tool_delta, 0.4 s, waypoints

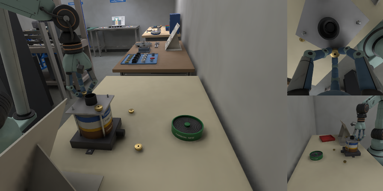R -237 262 539, 0 100 0, -100 0 4, 19, tips 0 -17 145, 15 9 145, -16 8 145. Base. Camera 431, -2 47 88, 100 5 0

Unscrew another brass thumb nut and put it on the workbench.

R500500497500500503486t500506498i493495497m507496497 B500500500
